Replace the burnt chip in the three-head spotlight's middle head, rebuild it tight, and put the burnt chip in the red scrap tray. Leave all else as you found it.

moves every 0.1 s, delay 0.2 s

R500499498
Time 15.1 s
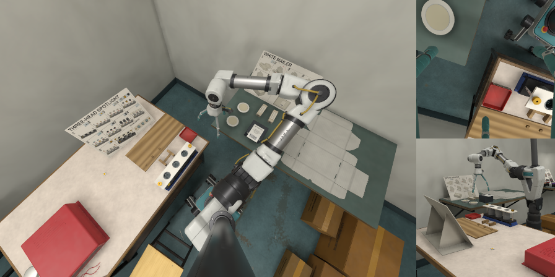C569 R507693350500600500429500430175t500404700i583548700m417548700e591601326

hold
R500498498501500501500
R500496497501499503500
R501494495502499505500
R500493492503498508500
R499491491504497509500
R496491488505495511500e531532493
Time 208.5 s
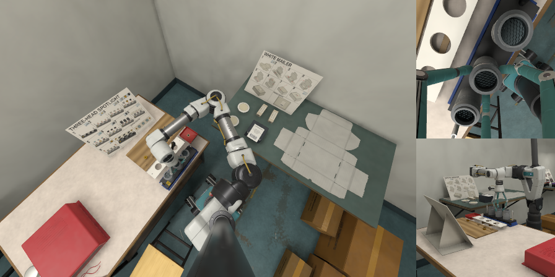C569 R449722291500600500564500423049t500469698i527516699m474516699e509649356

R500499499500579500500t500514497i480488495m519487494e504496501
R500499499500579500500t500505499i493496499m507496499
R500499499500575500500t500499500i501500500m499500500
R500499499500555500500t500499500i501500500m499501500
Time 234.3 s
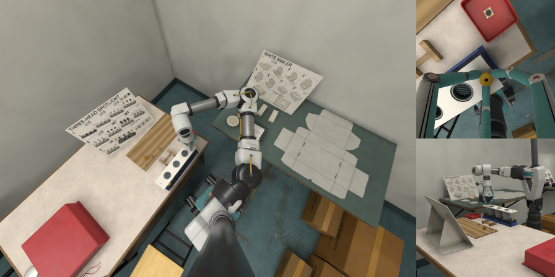C569 R469715321500600500591500460019t500486699i513508699m485509699e548648361

R501499500500581500500
R501500499500581500500
R501500499500581499500e505497500
R501500499500581500500t500510497i484491494m516489494
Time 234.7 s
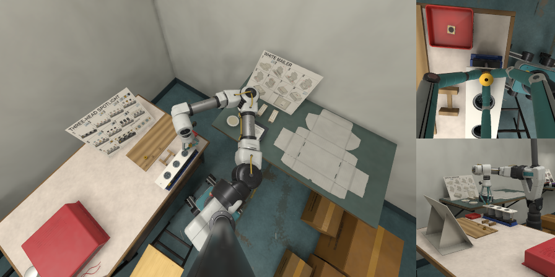C569 R470715321499600500529500404019t500486699i514508699m486510699e549647361

R501499499500581500500t500504499i494497498m505496498
R501500498500577500500t500499500i500501500m499500500
R501500498500557500500t500499500i500501500m498501500
R500500498500530500500t500498500i501501500m498500500
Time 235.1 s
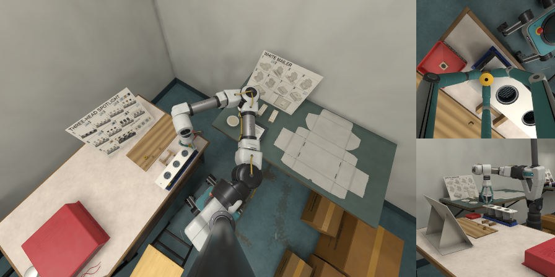C569 R470715321500600500446500416020t500485699i515508699m486510699e549646361

R500499498500491500500t500498500i501501500m498500500e502499499
R499498498500458500500t500496500i502502500m497501500
R499498498500436500500t500497500i502502500
R499498498500426500500t500497500m499500500
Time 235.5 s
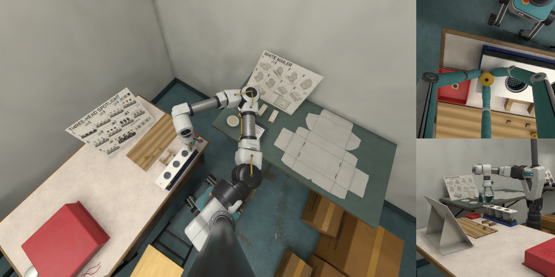C569 R470715321500600500424500435025t500483699i517509699m483511699e549646360

R499498499501423500500t500498500m499500500e502503500
R499498499501422500500t500498500
R499498499501422500500
R500499498500422500500m500499500e501502499
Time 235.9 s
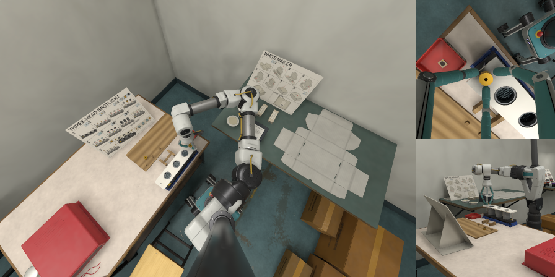C569 R470715321500600500491500400031t500479699i519511699m481512699e549647360

R500499499500422499500
R500499499500422500500
R500499498501422500500
R500499498500422500500e503503500
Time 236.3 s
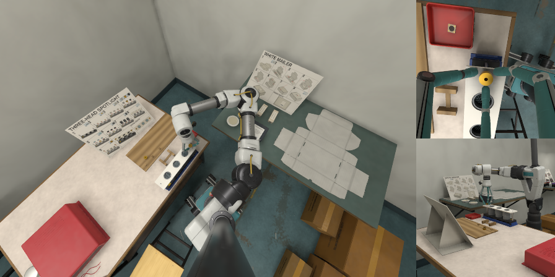C569 R470715321500600500568500426031t500478699i519511699m481511699e548648361

R500499498500421500500
R500499499500421500500
R500499499500421500500
R500499499500422500500e504502500
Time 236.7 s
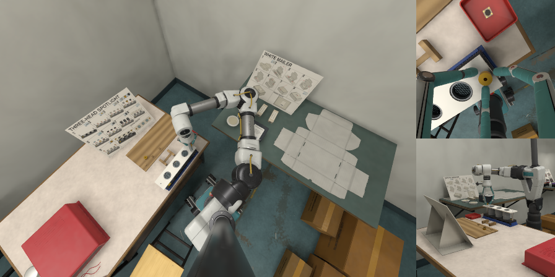C569 R470715321500600500600500501031t500478699i519511699m481511699e548649361

R500498499500422500500
R499498498500422500500
R500499498500421500500
R500499499500421500500e504503500
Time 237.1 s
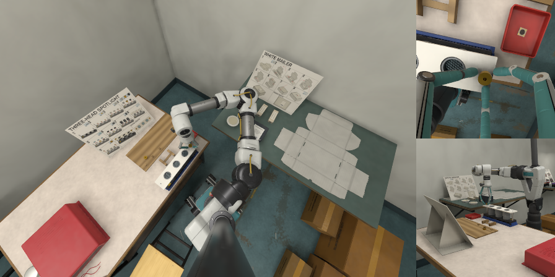C569 R470715321500600500566500575031t500478699i519511699m481511699e548649361

R500499499500421500500
R500499499500422500500
R500499498500422500500
R500499498500422500500e505502500
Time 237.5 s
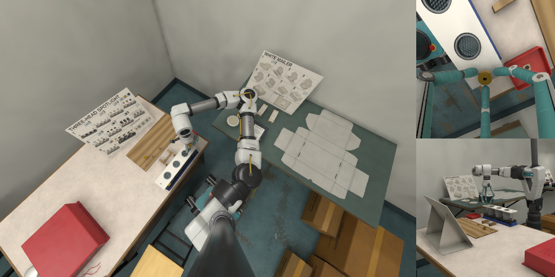C569 R470715321500600500488500599031t500478699i519511699m481511699e548650361

R500499498500422500500
R500499499500422500500t500502500i498499500m502499500
R500499499500421500500t500504500i496498500m504498500
R500499499500425500500e502502499
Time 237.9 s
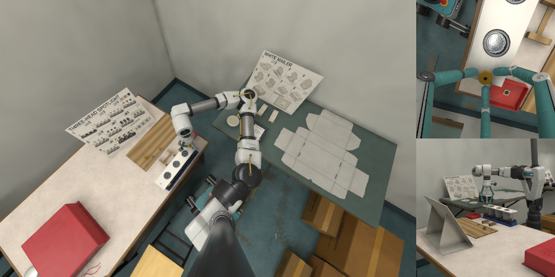C569 R470715321500600500419500558031t500478699i519511699m481511699e548651361

R500499498500445500500t500504500i496498500m504498500
R500499498500468500500t500504500i500499500m504498500
Rt500499500m504498500
Rt500503499i496496498m504498498
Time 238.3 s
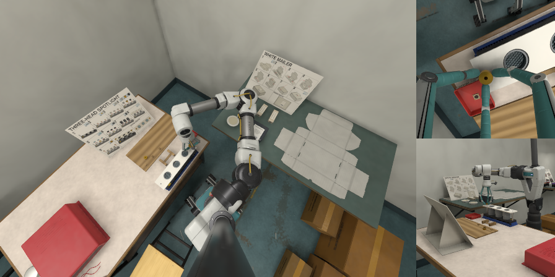C569 R470715321500600500401500489023t500482699i515510700m485509699e548651361

Rt500508497i487492496m511494496
Rt500509497
R500498498501503500500t500511497i485491495m514493495
R500498498501523500500
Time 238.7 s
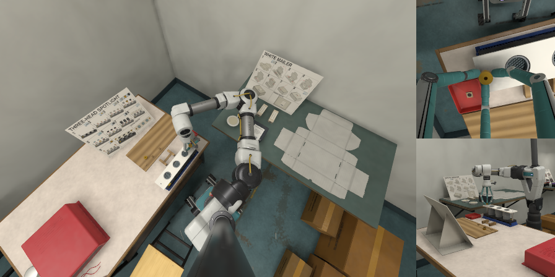C569 R470715321500600500402500482020t500483699i514510699m486507699e548651361

R500498498500546500500m514493495
R500499498500565500500i486490494
R500499498500574500500e504498500
R499499498500577500500
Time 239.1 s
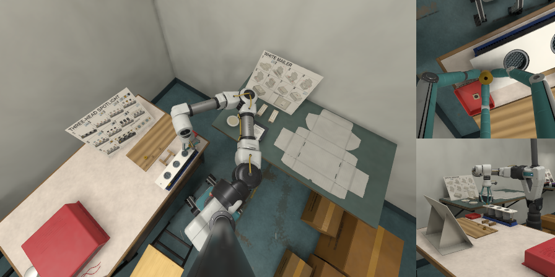C569 R470715321500600500402500518020t500483699i515509699m487507699e548651361

R499499499500578500500t500512496i483492494m515490494
R499499499500578500500t500514495i481491493m517489493
R499499499500578500500t500516495i479491492m519488492e506497500
R499499499500579500500
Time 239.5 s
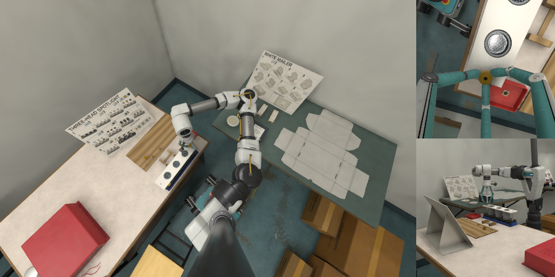C569 R470715320500600500446500584019t500483699i515507699m487508699e548651360

R499498499501579500500t500515495m519488492
R499499499501579500500m519488492
R499499499501579500500e505497500
R499499499501579501500
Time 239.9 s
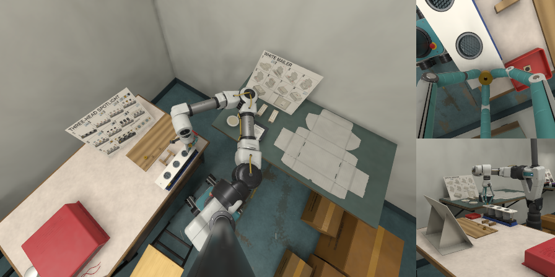C569 R470715320500600500527500596019t500484699i514508699m487508699e548650361

R499498500500579501500
R499499500500578500500
R499499500500578500500e506498500
R499499500500578500500
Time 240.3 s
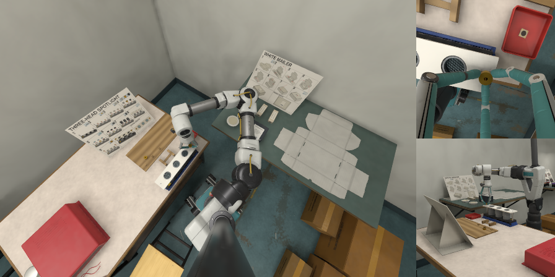C569 R470715321500600500590500545019t500484699i514509699m486508699e548649361

R500499500501579500500
R500499500501579500500
R500499500501579500500e505497500
R500499500500579500500
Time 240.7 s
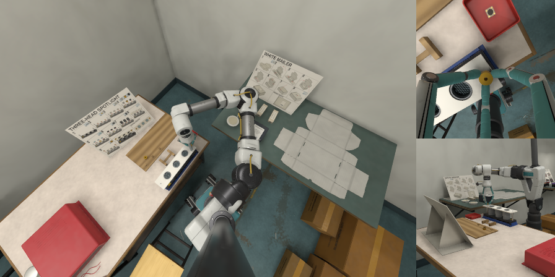C569 R470715321500600500593500463019t500484698i514509699m486508699e548648361

R500499500500579500500
R500499500500579500500
R500499499500579500500e503497499
R500499499500578500500
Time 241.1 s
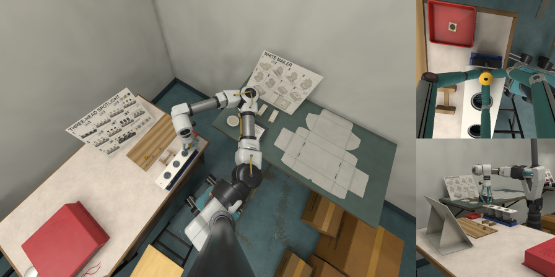C569 R470715321500600500535500406019t500485698i514509699m487508699e549648361

R500499499500578500500t500510497i484492494m514490494
R500499499500578500500t500504499i494497498m505496498
R500499499500575500500t500499500i500501500m499500500e502497499
R500499499500556500500t500499500i501501500m499501500
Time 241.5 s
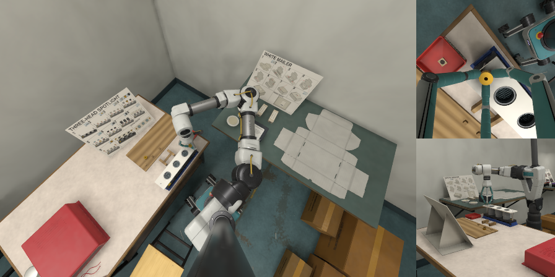C569 R470715321500600500454500411020t500484699i515509699m487508699e549647361

R500499498500529500500t500498500i501501500m498501500
R500499498500491500500t500498500i501501500m498501500
R500498498500458500500t500497500i502502500m497501500
R500498499500436500500t500498500
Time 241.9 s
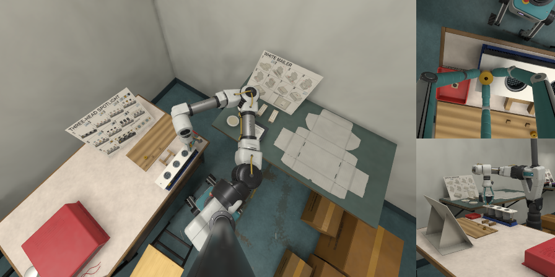C569 R470715321500600500421500439025t500482699i517510699m485510699e549646360

R500498499500426500500t500498500i502501500m497501500e501502499
R500498499500423500500i501500500
R500499498501422500500t500498501
R500498498501422500500
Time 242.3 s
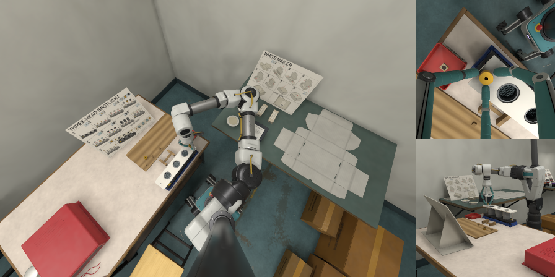C569 R470715321500600500480500402030t500479699i519512700m481511699e549647360

R500499498501422500500e502503500
R500499499500422500500
R500499499500422500500
R500499499500422500500e502502499
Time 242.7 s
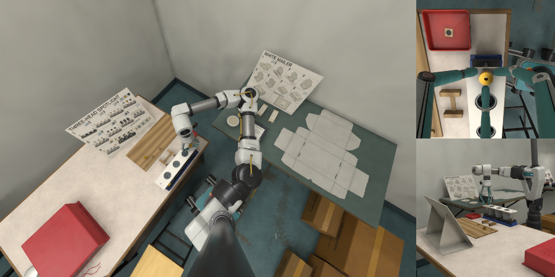C569 R470715321500600500559500419032t500477700i519512700m481511699e549648360

R500498499501422500500
R500498498501421500500
R500499498500421500500
R500499498500421500500e504503500
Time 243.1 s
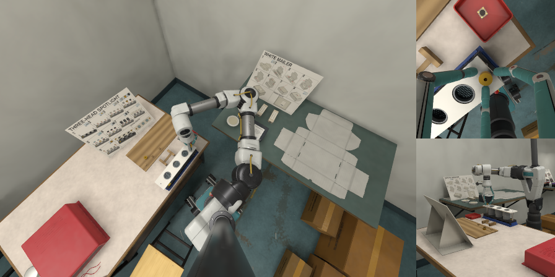C569 R470715321500600500599500490032t500477700i519512700m481511699e548648361

R500500499500422500500
R500499499500422500500
R500499499500422500500
R500499499500421500500e502503499
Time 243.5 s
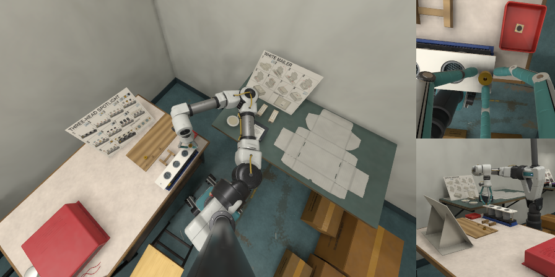C569 R470715321500600500574500567032t500477700i519512700m481511699e548649361

R500498499500421500500
R500499498500421500500
R500499498500422500500
R500499498500422500500e504502500
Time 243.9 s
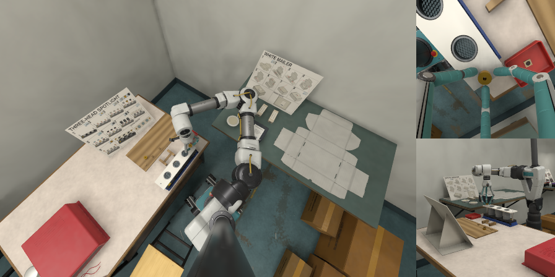C569 R470715321500600500499500600032t500477700i519512700m481511699e548650361

R500499499500422500500
R500498499500422500500
R500499499500422500500t500503500i498498500m502499500
R500499499500422500500t500506500i496497500m504498500e504503500
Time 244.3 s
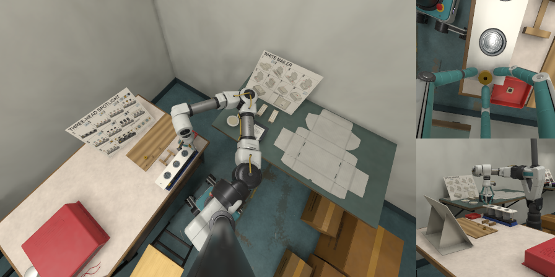C569 R470715321500600500425500566032t500477700i519512700m481511699e548651361

R499499498500425500500i496497500
R500499498500444500500t500506500i496497500m504498500
Rt500501500i500499500m504498500
Rm504498500
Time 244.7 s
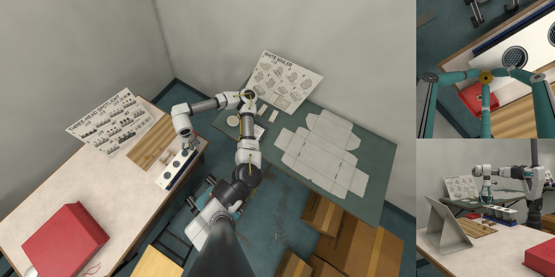C569 R470715321500600500400500494023t500482700i516509700m485509699e548651361

Rt500505498i495497498m503498499
Rt500512496i487492495m510494496
Rt500514495i483490493m514492494
R499499498501504500500i484490494
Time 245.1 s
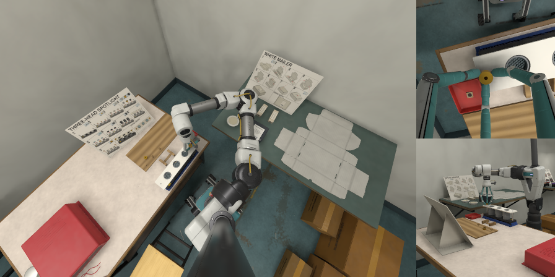C569 R470715321500600500402500482020t500484699i515509699m486508699e548652361

R499498499501523500500m514492494
R499498499501546500500t500513496i484490494m515492494e503497500
R500498499500564500500i483491494
R500499498500574500500t500514496i482491494
R499499498500577500500t500516495i480490492m516490493
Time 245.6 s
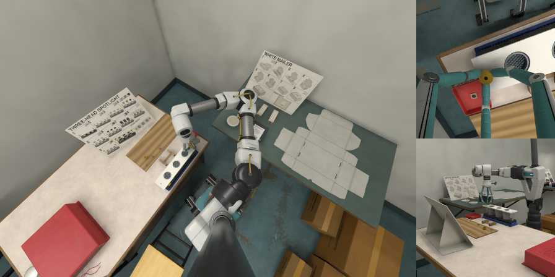C569 R470715321500600500400500509019t500484699i515508699m488508699e548651361

R499499499500578500500i479490492m516489493e503497499
R499498499500578501500t500517494i478489491m518488492
R499498499500578501500m519488492
R499499499501579501500
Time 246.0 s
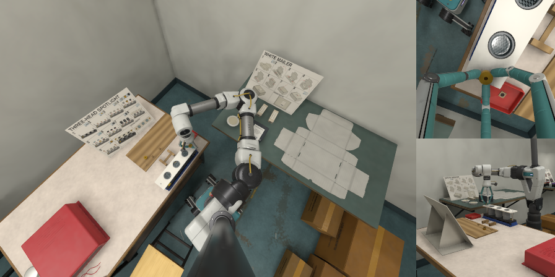C569 R470715321501600500438501578019t500484699i514508699m487508699e548650361

R499499499500579500500m520489492e505499500
R499499499500579500500
R499498499500579500500
R500499500500579500500e504496499
